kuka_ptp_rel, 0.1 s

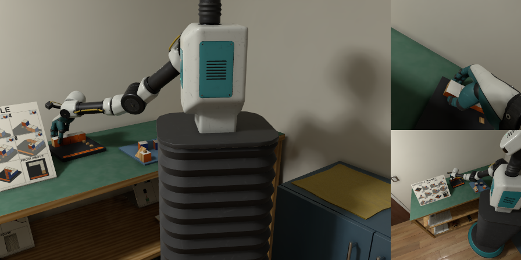R joints 39 26 40 2 -47 49, 586 -551 46, 18 12 -97, 55 -84 0, 35, tips 16 21 125, 24 71 126, 6 71 125, -11 43 56, -22 42 51. Torso joints 453. Base. Camera 158 1110 639, -11 -94 -32, -99 11 1

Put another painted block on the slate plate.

PTP_REL {A1 -0.05, A2 0.01, A3 0.09, A4 0.01, A5 -0.04, A6 0.02}
GRIP(47.1)
SET_thumb({thumb_x 0.0, thumb_y -2.8, thumb_z 0.0})
SET_index({index_x 0.8, index_y 5.0, index_z 0.1})
SET_middle({middle_x 0.0, middle_y 4.0, middle_z 0.1})
SET_ring({ring_x 0.2, ring_y -2.3, ring_z 4.5})
SET_little({little_x 0.3, little_y -1.1, little_z 2.1})
